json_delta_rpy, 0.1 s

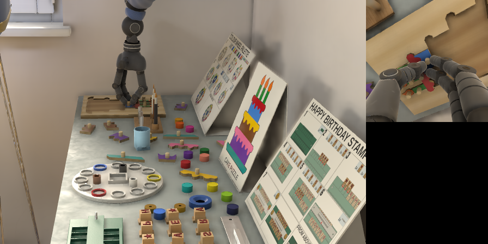R 563 248 40, -4 1 -100, -80 59 4, 1, tips 0 -12 177, 15 14 178, -15 8 177. Camera 292 -1867 648, 21 93 -31, 98 -21 2

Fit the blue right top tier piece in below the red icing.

{"arm": {"grip": 0.04, "thumb": {"thumb_x": 0.0, "thumb_y": -1.2, "thumb_z": 0.1}, "index": {"index_x": 0.0, "index_y": 2.4, "index_z": 0.2}, "middle": {"middle_x": 0.0, "middle_y": 1.0, "middle_z": 0.0}}}
